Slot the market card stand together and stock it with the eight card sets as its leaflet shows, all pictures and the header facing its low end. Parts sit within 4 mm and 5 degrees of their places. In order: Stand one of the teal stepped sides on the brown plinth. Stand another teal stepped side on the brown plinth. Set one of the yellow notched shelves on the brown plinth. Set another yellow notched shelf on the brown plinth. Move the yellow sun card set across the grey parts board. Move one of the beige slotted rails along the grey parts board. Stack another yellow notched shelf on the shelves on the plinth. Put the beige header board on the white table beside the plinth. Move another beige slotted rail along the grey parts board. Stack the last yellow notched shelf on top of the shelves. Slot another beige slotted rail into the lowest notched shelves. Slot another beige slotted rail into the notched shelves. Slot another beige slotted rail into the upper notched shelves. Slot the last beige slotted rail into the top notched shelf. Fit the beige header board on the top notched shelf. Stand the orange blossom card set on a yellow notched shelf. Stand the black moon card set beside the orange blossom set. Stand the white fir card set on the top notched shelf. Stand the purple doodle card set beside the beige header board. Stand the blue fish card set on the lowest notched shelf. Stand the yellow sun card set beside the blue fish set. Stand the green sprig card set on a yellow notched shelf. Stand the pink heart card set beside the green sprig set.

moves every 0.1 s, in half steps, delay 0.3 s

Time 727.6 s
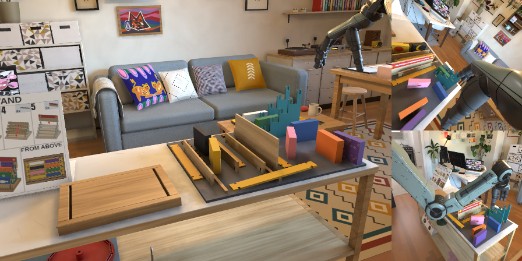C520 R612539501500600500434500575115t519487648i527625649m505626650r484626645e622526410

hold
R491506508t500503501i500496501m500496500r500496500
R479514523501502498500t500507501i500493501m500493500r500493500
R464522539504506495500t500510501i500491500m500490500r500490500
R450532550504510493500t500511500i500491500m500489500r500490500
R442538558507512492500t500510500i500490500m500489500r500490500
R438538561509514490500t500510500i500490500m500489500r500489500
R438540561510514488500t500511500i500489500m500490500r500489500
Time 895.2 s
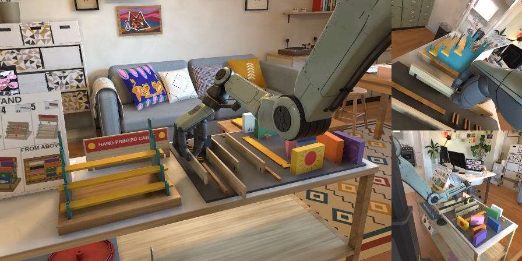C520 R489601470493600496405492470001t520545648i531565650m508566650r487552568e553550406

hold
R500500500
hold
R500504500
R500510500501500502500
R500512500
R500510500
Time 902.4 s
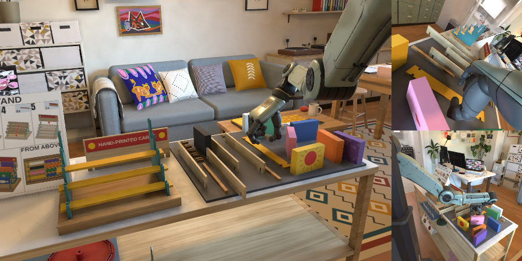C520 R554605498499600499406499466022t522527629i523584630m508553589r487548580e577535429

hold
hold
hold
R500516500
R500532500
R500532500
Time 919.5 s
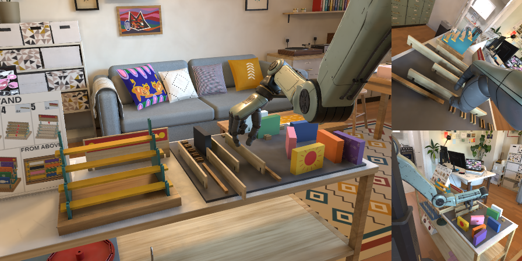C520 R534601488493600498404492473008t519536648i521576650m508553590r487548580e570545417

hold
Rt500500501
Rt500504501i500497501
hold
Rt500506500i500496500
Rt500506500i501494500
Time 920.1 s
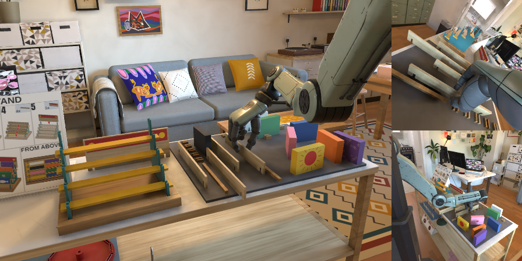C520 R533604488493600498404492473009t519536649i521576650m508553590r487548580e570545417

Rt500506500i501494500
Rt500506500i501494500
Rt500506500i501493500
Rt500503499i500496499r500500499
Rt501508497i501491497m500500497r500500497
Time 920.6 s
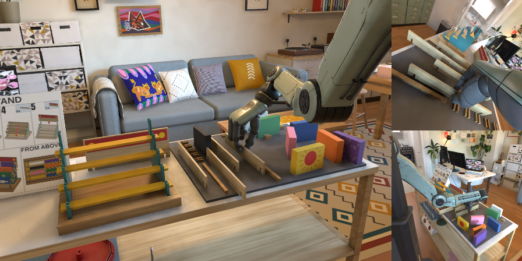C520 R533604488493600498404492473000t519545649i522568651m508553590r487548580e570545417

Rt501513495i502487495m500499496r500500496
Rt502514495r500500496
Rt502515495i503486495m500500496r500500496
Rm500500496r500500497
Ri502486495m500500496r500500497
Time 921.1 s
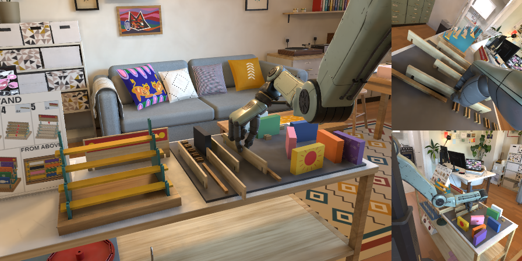C520 R533604489493600498404492473000t519546649i522566651m508552587r487548577e570545417

Rm500500496r500501497
hold
R500498500m500500496r500501497
R500490500
R500478500m500501497r500501497
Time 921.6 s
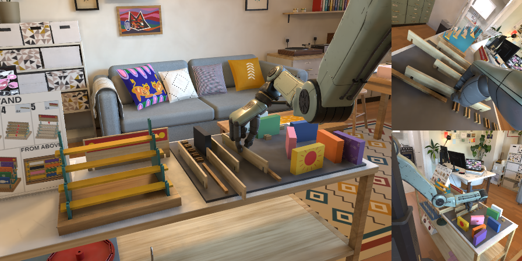C520 R533604489493600498404492473000t519547649i522566651m508552581r487549571e570545417

R501466498
R500458500
R500462500m500501499r500501499
R500468500
R500482500
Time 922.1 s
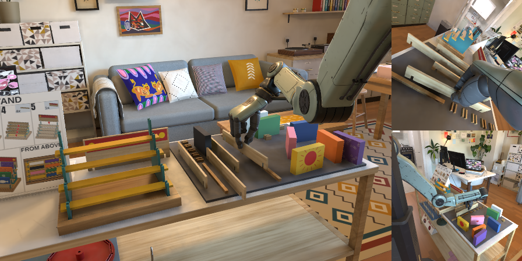C520 R534598488493600498404493473000t519547649i522566651m508553577r487550568e570545417

hold
hold
R490482491500504500500
R477462479500510500500
R457458461500518500500
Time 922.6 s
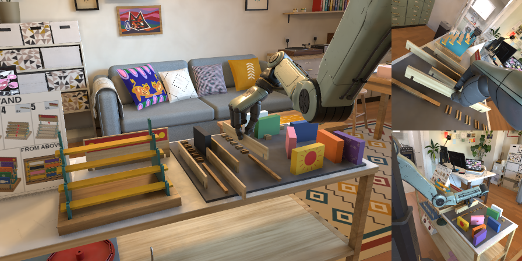C520 R534592489493600498404493473000t519547649i522566651m508554576r487551567e570545418

R438462447500524500500
R429468438501528498500
R423474434498534499500
R422480432500538500500
R422482432500540500500
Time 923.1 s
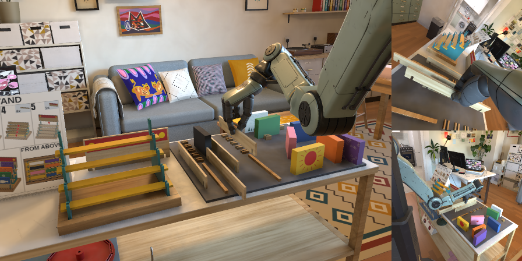C520 R523583479493600500401493488000t519547649i522566651m508554576r487551567e566553404

R420484431499544502500
R422486432501544502500
R426486433502544501500
R427486435501544502500
R430486440501540502500
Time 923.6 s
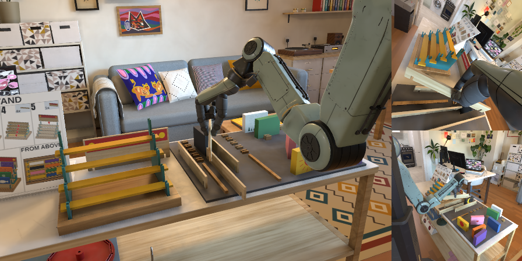C520 R501577460495600502404494528000t519547649i522566651m508554576r487551567e562561382

R435488444501538502500
R437488444501538502500
R437490444501536502500
R435490446501536502500
R433492443501536502500
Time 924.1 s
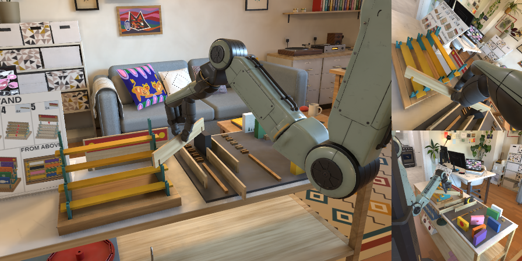C520 R481574443496600505423493563000t519547649i522566651m508554576r487551567e560563370

R434494441501534502500
R430500438499534502500
R425508435499534502500
R429520438501532502500
R438536447501526502500t503514495
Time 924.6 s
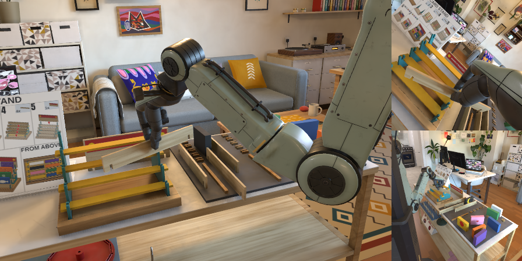C520 R463572427496600509449491586000t519547649i522566651m508554576r487551567e550561367

R455544462499520502500
R477546479499514502500
R490542491499508502500
R497538497499504502500
R498528499
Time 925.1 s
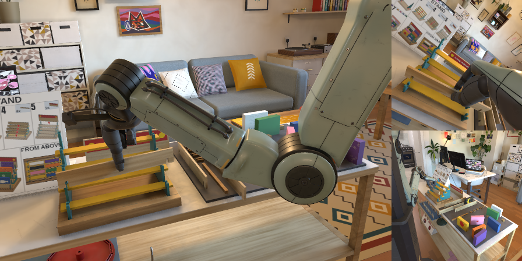C520 R447580413497599510473489596000t519547649i522566651m508554576r487551567e539558364

R500512500500500500500
hold
hold
hold
R502504501
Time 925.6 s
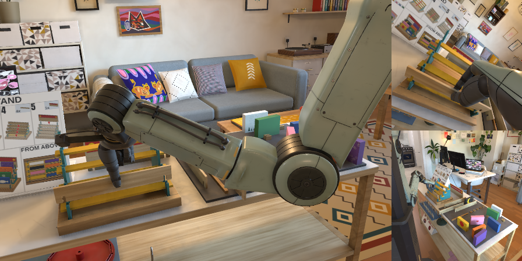C520 R446588412497599511476489597000t519547649i522566651m508554576r487551567e540559363

R502508501500502500500
R502512501
R500512500
R500514500
R500514500
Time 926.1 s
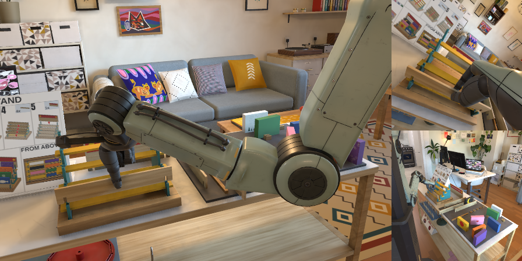C520 R446589412497599511477489597000t519547649i522566651m508554576r487551567e541559363

R502514501
R502514501
R502510501
R502506501
R502506501
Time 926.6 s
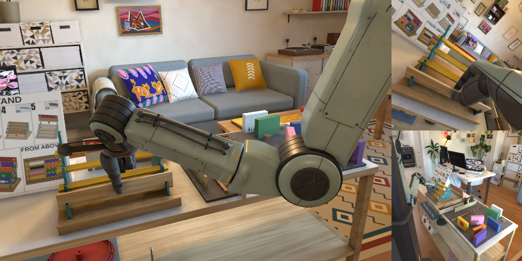C520 R446593412497599511477489597000t519547649i522566651m508554576r487551567e542559363

R502508501
hold
hold
hold
R498506499
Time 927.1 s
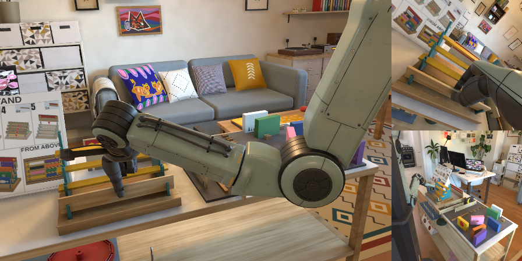C520 R447595413497599511477489597000t519547649i522566651m508554576r487551567e543560363

R498512499
R500512500
R501508498
R500504500
hold
R500502500501500498500
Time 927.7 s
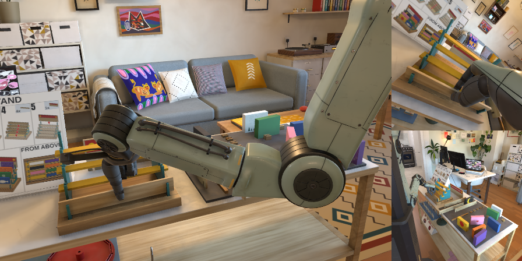C520 R447598413497599511477489597000t519547649i522566651m508554576r487551567e543560363

hold
Rt503510497i502489496
Rt501504499i501496499
Rt500499500i500501500
hold
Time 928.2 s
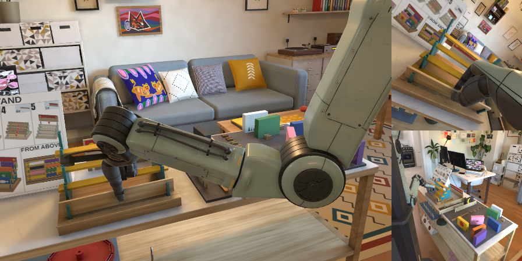C520 R447598413497599511477489597000t519546649i522566651m508554576r487551567e543560363

Rt500499500i500501500
Ri500501500
Rt500497500i499503500
Rt500494499i498507499m500499503r500499504
Ri498508499m500499504r500498506
Rt500497500i499507500m500499509r500499506
R500498500i499505500m500500506r500499507
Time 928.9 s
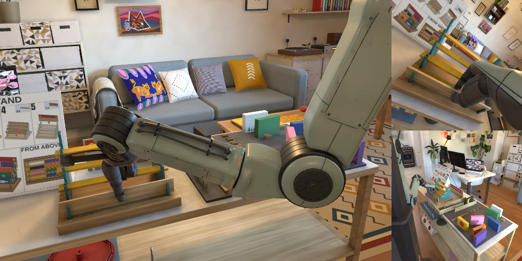C520 R447598413497599511477489597000t519542649i522569650m508554577r487551568e543560363

R500484500i500502500m500501505r500499506
R500468500i500498500m500500503r500499505
R500460500i500497500m500500503
R500462500i500497500
R500478500t500501500i500498500m500500502r500500501
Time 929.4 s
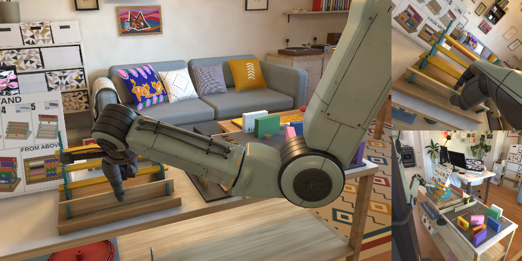C520 R447594413497599511477489597007t519539649i521576650m508553586r487549578e542559363

Rm500500502
hold
hold
R510482507500494500500t501498500i500502500
R525466515500484500500t500497500i499503500
R548464529499474498500i500503500
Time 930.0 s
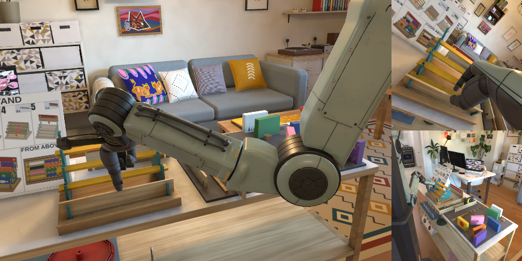C520 R447589413497599511477489597004t519540649i521573650m508553589r487549580e541559363

R567468542497466497500
R576474547497458497500m500499500
R578480548499454498500
R572488546499454498500
R567492542499454498500
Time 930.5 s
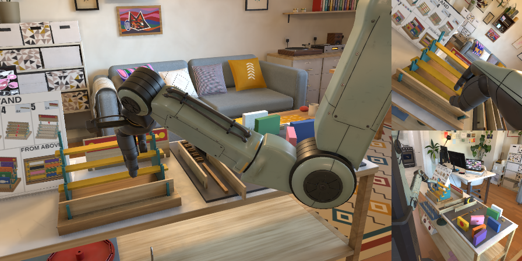C520 R459581420497600509455491589008t519537649i521576650m508553589r487549580e554562365

R564492539498454499500
R562494539498454499500
R562496539499456498500
R562496539499456498500
R562498539498454499500
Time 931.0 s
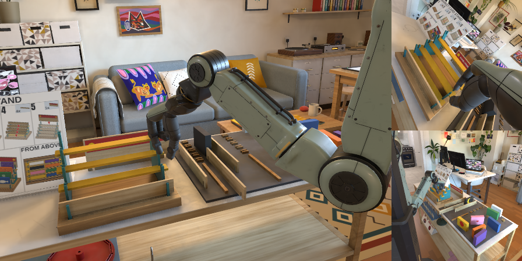C520 R478578432495600505420493560008t519537649i521576650m508552589r487549580e565564365

R565502542498452499500
R571508543498450499500
R574514546498450499500
R574524546498454499500
R567538542499458498500
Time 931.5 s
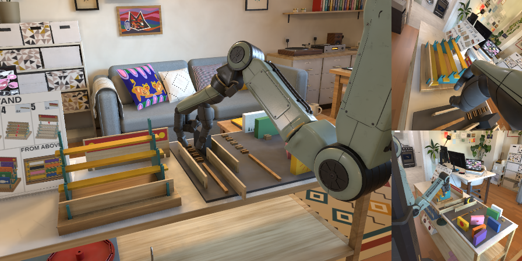C520 R496577443493600502402493519008t519537649i521576650m508552589r487549580e565562375

R553548534499464498500
R532552520498474499500
R516550509501484498500
R505542504501492498500
R502528501501496498500
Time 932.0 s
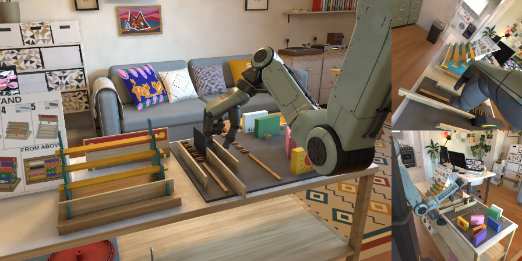C520 R513587454492600498403492479008t519537649i521576650m508552589r487549580e566559387

R500514500
hold
hold
hold
R498520499
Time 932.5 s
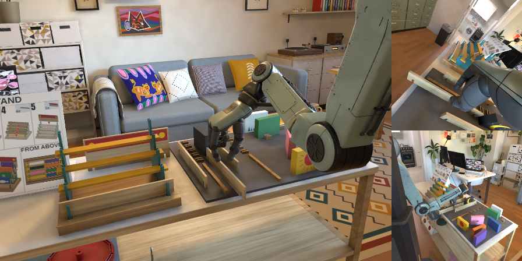C520 R515595455493600498404492473008t519537649i521576650m508552589r487549580e566559388

R498540499
R499538498
R500528500
R501514498
R501504498
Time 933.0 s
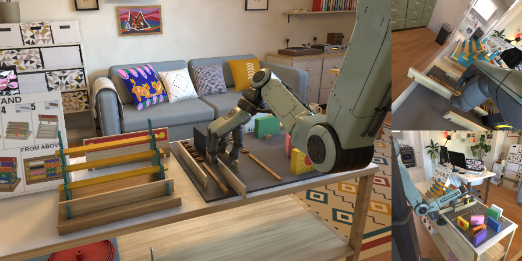C520 R514602454493600498404492473008t519537649i521576650m508552589r487549580e566560386

R500500500
Rt500502500i499499500
Rt500505500i500496500
Rt500505500
Rt500505500i500495500
Rt500505500i500496500
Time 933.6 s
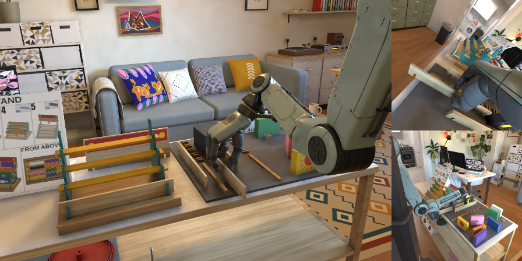C520 R514604454493600498404493473006t519539649i521575650m508552589r487549580e566560386

Rt500505500i500496500
Rt500505500i501495500
Rt500505500i501495500
Rt500502499i500498499
Rt501507497i501494497m500500498r500500498
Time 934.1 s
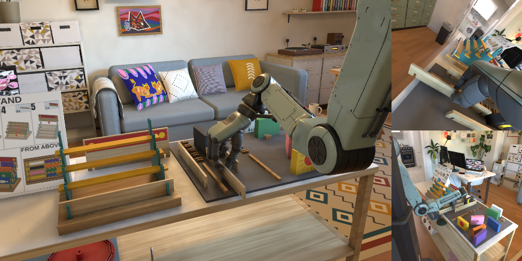C520 R514604454493600498404493473000t519546649i522569650m508552589r487549580e566560386

Rt501511496i501489496m500500496r500500496
Rt501512496i502488496
Rm500500496r500500496
Rt502512496m500500496r500500497
Rm500500496r500500497
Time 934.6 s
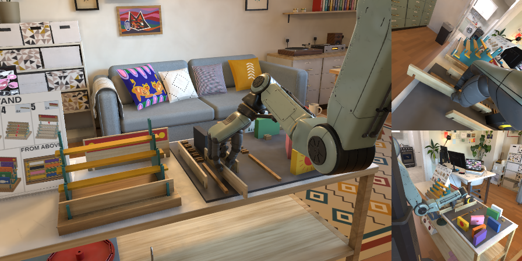C520 R514604454493600498404493473000t519547648i522567650m508552586r487549576e566560386

Rm500500496r500501497
hold
R500498500m500500496r500501497
R500490500
R500478500m500501497r500501497
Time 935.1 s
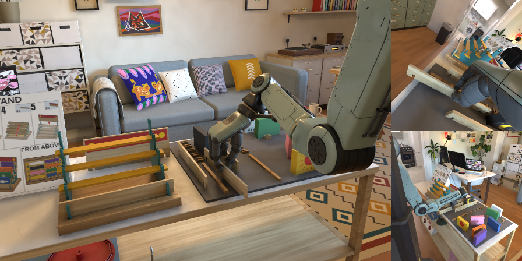C520 R514604454493600498404493473000t519547648i522567650m508552580r487549572e566560386

R500466500
R500458500
R500460500m500501499r500501499
R500468500
R500482500
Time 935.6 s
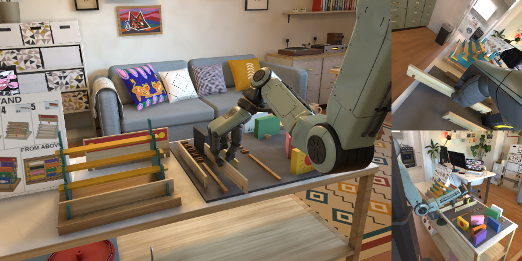C520 R514597454493600498404493473000t519547648i522567650m508554576r487551568e566560387

hold
hold
R489482495500506500500
R476460489500516500500
R454452478498526499500
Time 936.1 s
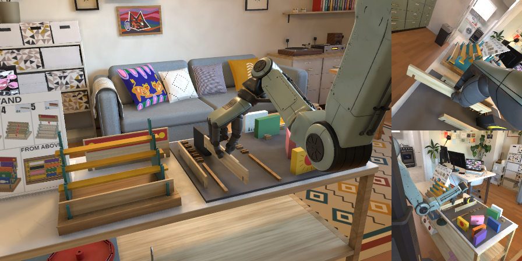C520 R515592454493600498404493473000t519547648i522567650m508554576r487552568e565559388

R434452468499534498500
R423456463501542498500
R419460462500548500500
R421464463500550500500
R423468465502552501500
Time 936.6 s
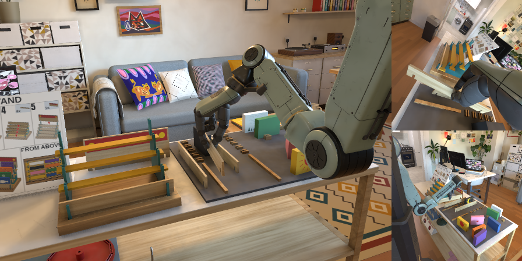C520 R500580448494600499400494501000t519547648i522567650m508554576r487552568e563561381

R425472466502552501500
R425474466502550501500
R427476466502550501500
R428478467501550502500
R427482464501548502500
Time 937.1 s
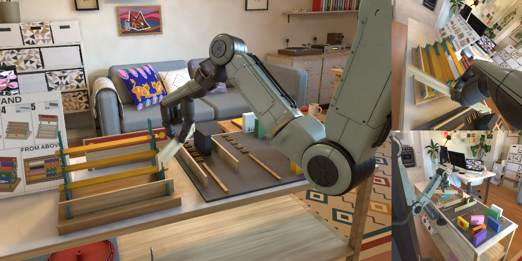C520 R479571438496600502413496548000t519547648i522567650m508554576r487552568e558562373

R425484464502548501500
R419488462504548501500
R414498460504548501500
R421514464501542502500
R436528471501534502500
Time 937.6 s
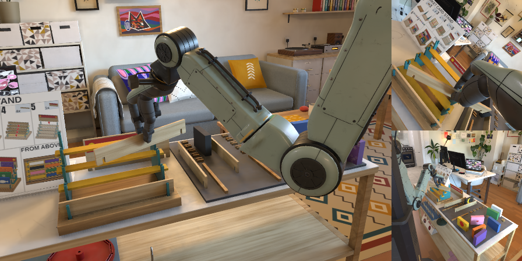C520 R458567428497600506445494583000t519547648i522567650m508554576r487552568e544559371

R458538479502524501500
R478540489502516501500
R493538496499508502500
R498534499499504502500
R500522500
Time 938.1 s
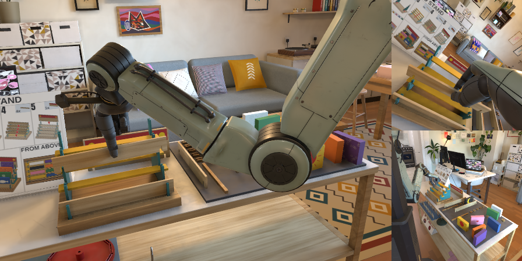C520 R442575421499600508472492596000t519547648i522567650m508554576r487552568e532555368

hold
hold
hold
R504504501
R504508499
R502510499502502501500
